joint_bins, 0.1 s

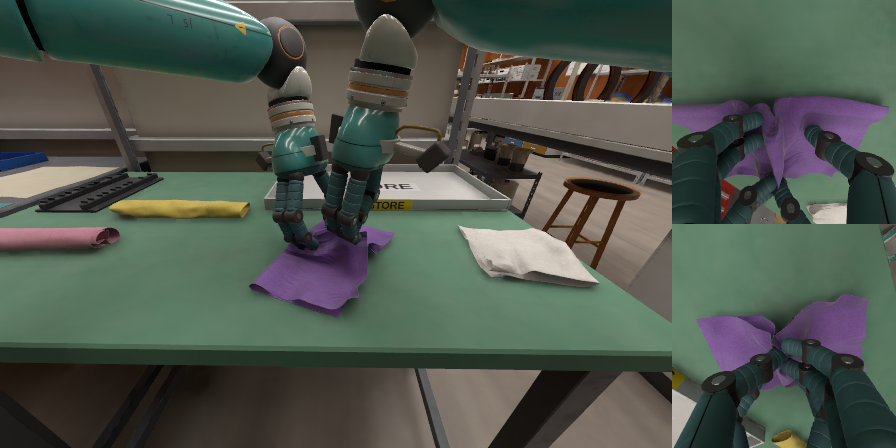R joints 76 33 -59 92 74 -90 -77, 473 -20 49, 6 13 -99, -84 54 2, 0, tips 0 -8 144, 12 6 145, -12 4 146. L joints 85 28 -71 61 -82 84 15, 512 26 22, -20 -19 -96, 83 -55 -7, 40, tips 0 29 145, 12 -28 147, -12 -28 146. Torso joints 483. Base. Head 0 29. Camera 199 0 206, 88 0 -48, 0 -100 0

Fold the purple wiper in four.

128 128 128 128 128 128 128 0 128 128 128 128 128 128 128 128 128 127 129 128 130 128 127 128 81 128 128 128 128 129 127 128 128 128 128 128 128 128 128 128
